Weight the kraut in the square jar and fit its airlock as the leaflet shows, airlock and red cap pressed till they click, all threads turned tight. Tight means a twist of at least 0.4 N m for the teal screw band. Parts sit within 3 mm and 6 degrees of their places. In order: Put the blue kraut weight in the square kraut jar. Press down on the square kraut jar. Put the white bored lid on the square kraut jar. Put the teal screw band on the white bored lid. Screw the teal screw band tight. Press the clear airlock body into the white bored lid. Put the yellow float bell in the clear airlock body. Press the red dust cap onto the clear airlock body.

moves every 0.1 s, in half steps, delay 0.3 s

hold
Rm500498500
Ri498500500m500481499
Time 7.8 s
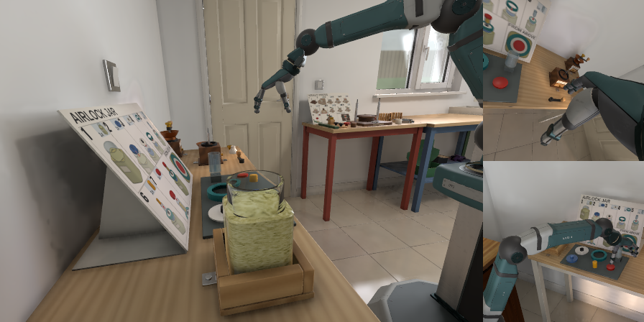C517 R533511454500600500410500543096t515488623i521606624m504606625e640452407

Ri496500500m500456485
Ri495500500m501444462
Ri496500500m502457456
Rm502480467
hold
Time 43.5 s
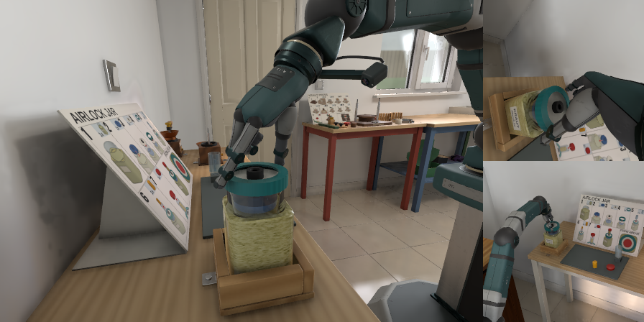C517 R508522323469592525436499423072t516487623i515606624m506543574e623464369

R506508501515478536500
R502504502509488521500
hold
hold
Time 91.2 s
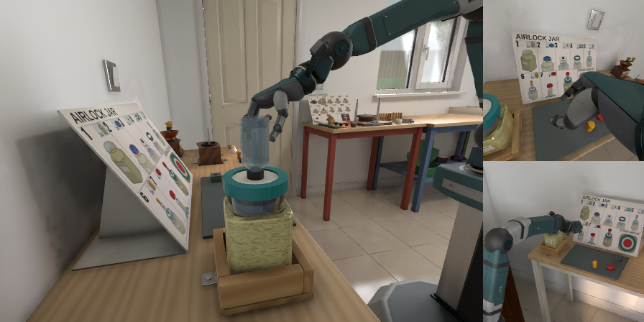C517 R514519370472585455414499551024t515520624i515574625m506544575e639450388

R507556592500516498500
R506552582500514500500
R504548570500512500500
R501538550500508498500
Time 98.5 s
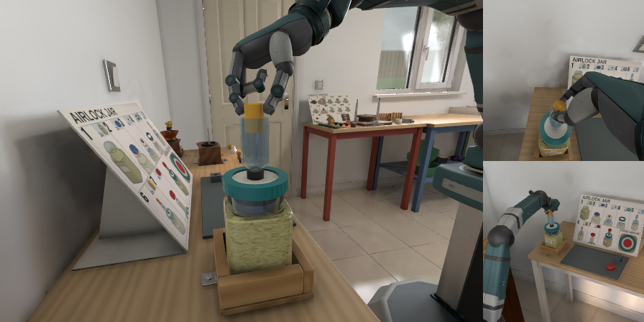C517 R509500324485585449404500527012t516528625i515566626m507544567e628458375

Rm500500505
Rm500500505
Rm500500502
Rm500500502
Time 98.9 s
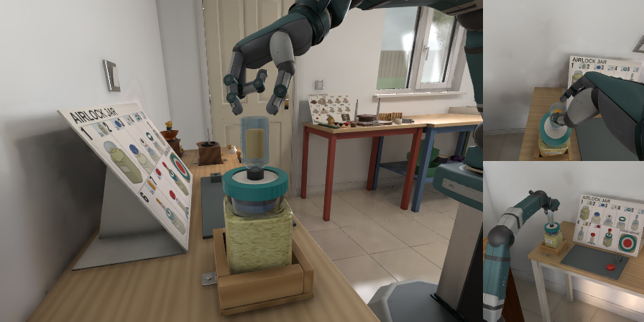C517 R509500324485585449404500527018t515524625i515570626m507544568e628458375

hold
Rm500500502
R501494508t500488500i500511500
R501482520500502500500t500486500i500514500
R502482540500506500500
R502502566500510500500
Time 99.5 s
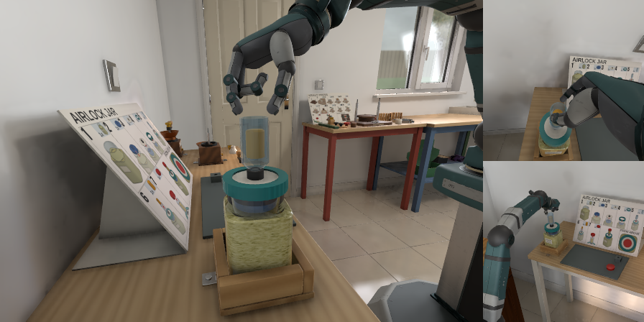C517 R509500324485585449404500527018t515524625i515570625m507543573e628458375

R500520585502512500500
R502530597502514500500
R502536599502514500500
R500538599502516500500
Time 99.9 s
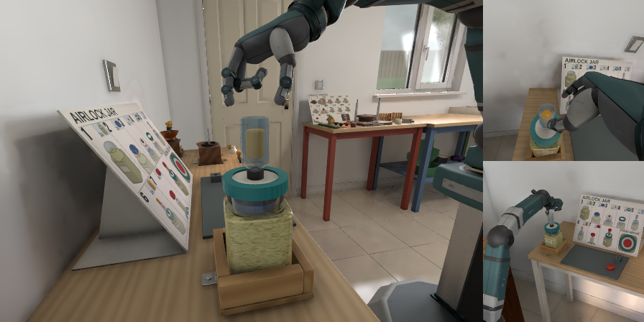C517 R509498333483585450405500532038t515511625i515583625m507543574e631456378

R500540599502516498500
R500542599502516498500
R500542597502514500500
R500544597502514500500
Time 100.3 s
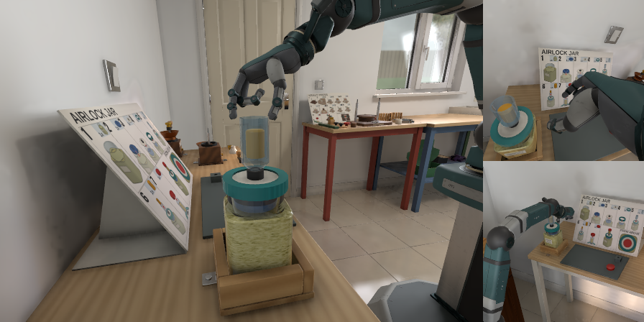C517 R509506353478585453409499542039t515510625i515584625m507543574e635453384

R500544597502516500500
R500546597502516500500
R500548597502516498500
R500548597502514498500
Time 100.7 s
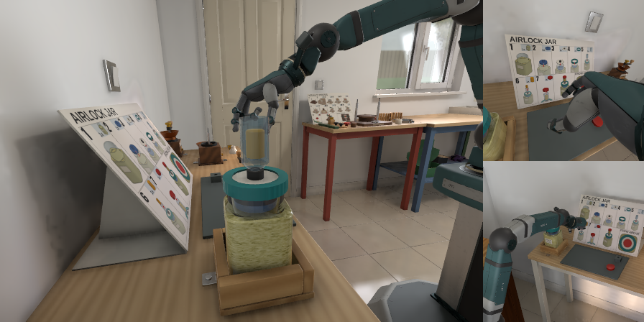C517 R509515374473586457415500552039t515510625i515584625m507543574e635452389

R500550595502514500500
R499552593502514500500
R497554591502514500500
R497556589502514500500
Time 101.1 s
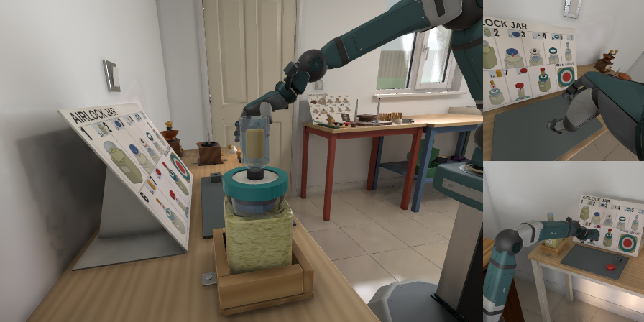C517 R509526395469587461421500561039t515510625i515584625m507543574e633454394

R498554581502512500500
R496548567502510500500
R495542551500508500500
R495534533
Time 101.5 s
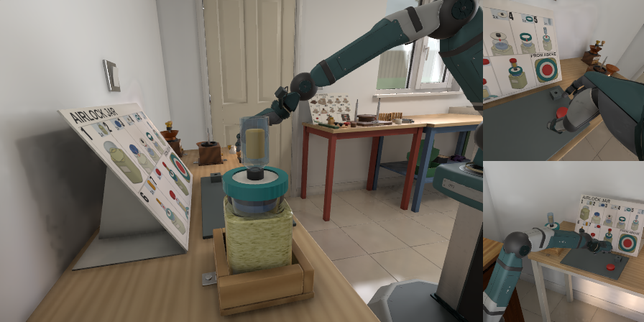C517 R508538414466587465428500569039t515510625i515584625m507543574e628457400

R495524519500502500500
R497516508
R498510502
hold
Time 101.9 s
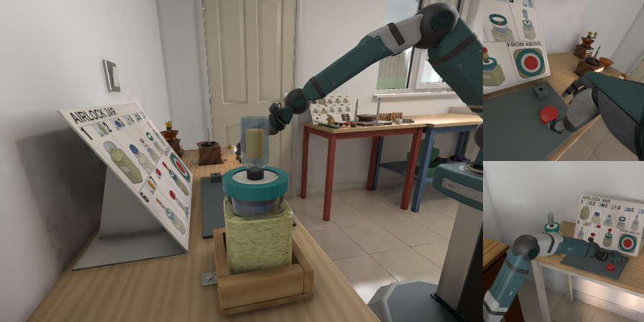C517 R507547425464587467432500573039t515510625i515584625m507543574e623461404

hold
hold
hold
hold
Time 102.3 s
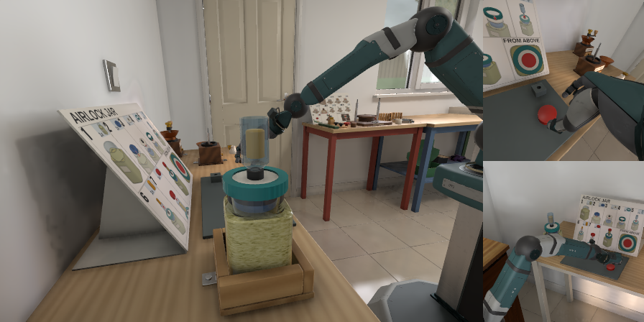C517 R506550426464587467432500574039t515510625i515584625m507543574e622463405

R493518493500498500500
R486536486
R482544484500496500500
R486540486
R490530489500498500500
R493518493
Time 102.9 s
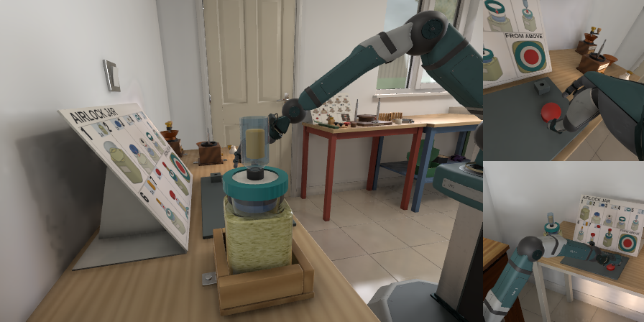C517 R504556424465587467431500572039t515510625i515584625m507543574e618466405

R495508497
hold
hold
hold
